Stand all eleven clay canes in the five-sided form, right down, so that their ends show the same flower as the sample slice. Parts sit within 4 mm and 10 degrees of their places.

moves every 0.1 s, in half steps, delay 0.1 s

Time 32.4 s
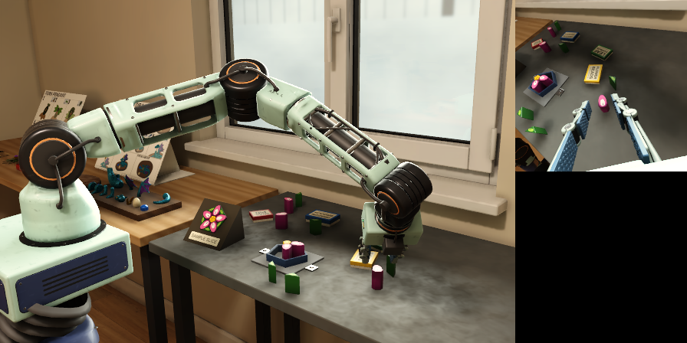C516 R561613493505571570600499494044e497529497

R499506507503502500500
R502514514506502499500
R501526524510504500500
R501532531513506500500
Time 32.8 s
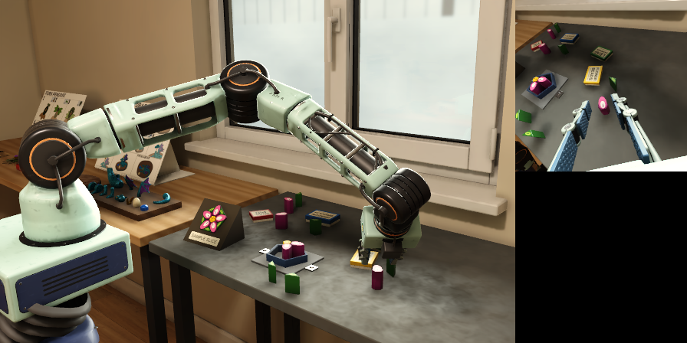C516 R562615495506569573600499493044e497530497

R502530530508504499500
R501526524e500520513
R502516517
R500510510
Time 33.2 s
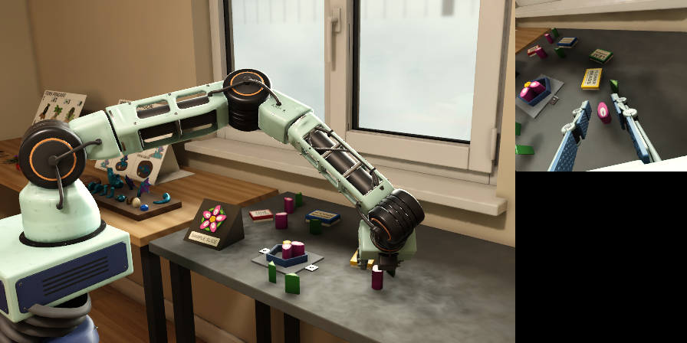C516 R562621501507565576600500491044e497534498

hold
hold
R500500500500500500460
R500500500500500500460
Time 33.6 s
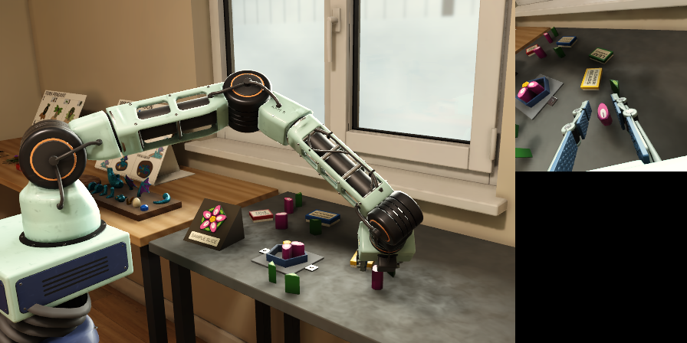C516 R562622502507565576600499491044e497534499

R500500500500500500460
R500500500500500500465
hold
hold
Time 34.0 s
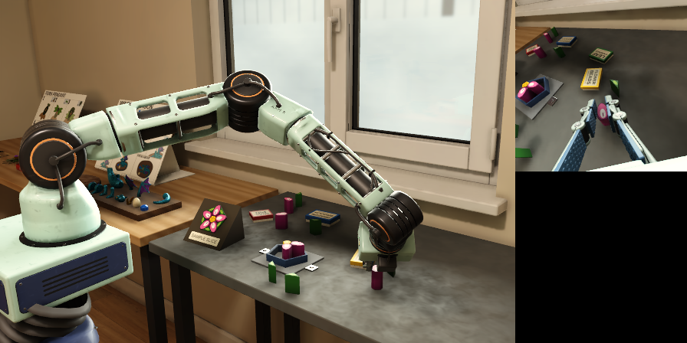C516 R562622502507565576600499491019e497534499

hold
hold
R500482500
R500460500
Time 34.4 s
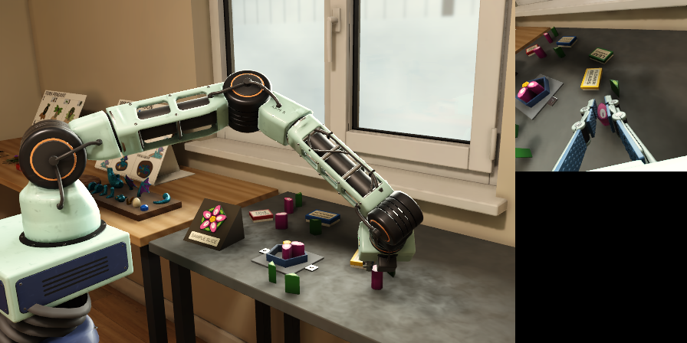C516 R562622502507565576600499491018e497534499

R500432500500502500500
R500418503500504500500e482448513
R501432508500508500500e479456519
R501460511502512501500e482468519
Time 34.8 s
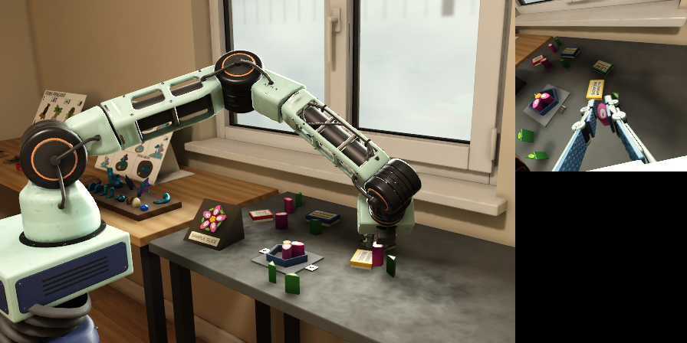C516 R562607502510565575599499488018e494525501

R504484508502512501500
R503496505500508500500
R500500503
hold
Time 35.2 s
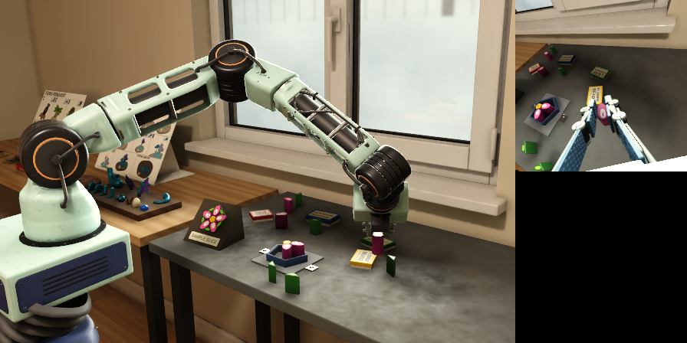C516 R562604504515565575598499481018e492520504

hold
B500501500
B500504500
B500510500
B501515500
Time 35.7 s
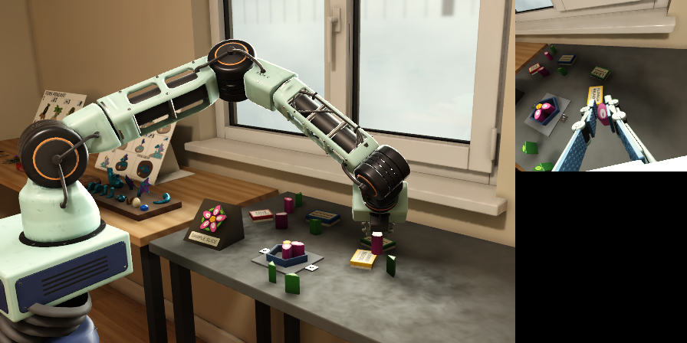C516 R562604504515565575598499481018e491520505

B501520500
B501525500
B500528500
B500531500
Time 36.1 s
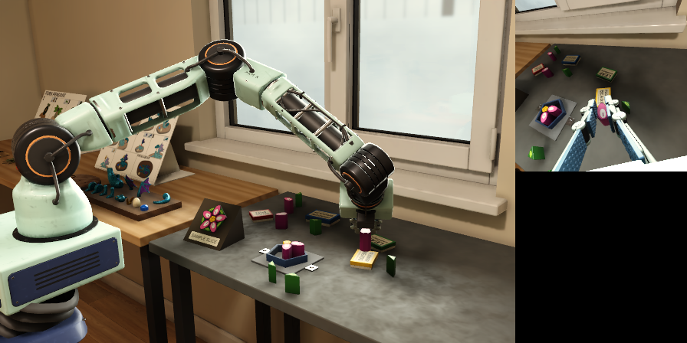C516 R556604510515565575598499481018e485520510

B501534500
B501536500
B501537500
B501536500
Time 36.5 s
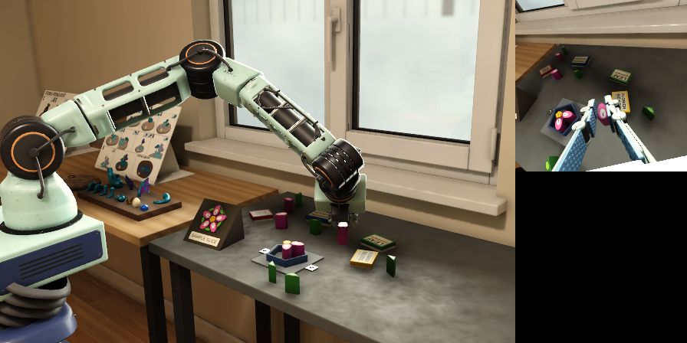C516 R545604520515565575598499481018e474520520

B501535500
B501533500
B501532500
B500529500
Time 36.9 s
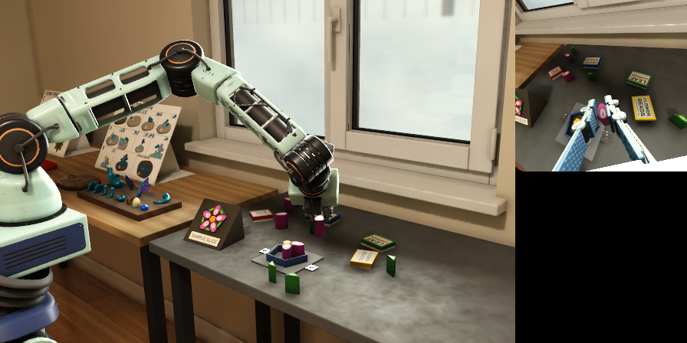C516 R534604531515565575598499481018e463520531

B500525499
B501521499
B501517500
B500512501
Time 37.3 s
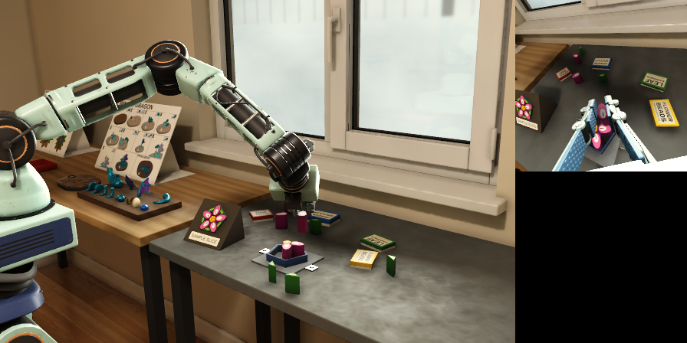C516 R525603538515565575598499480018e454520539

B500507500
hold
hold
hold
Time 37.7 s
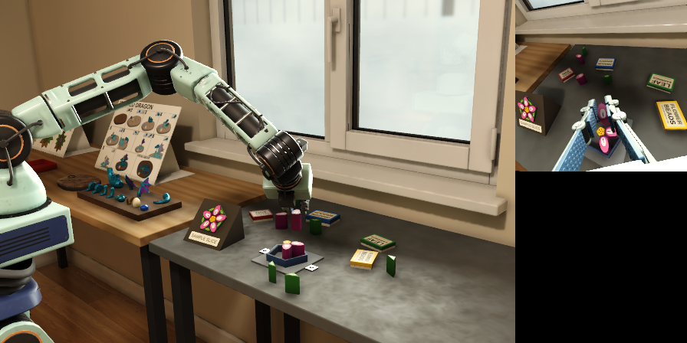C516 R523604541515565575598499480018e452520541

hold
hold
R500500500500506500500
R500500503500514500500
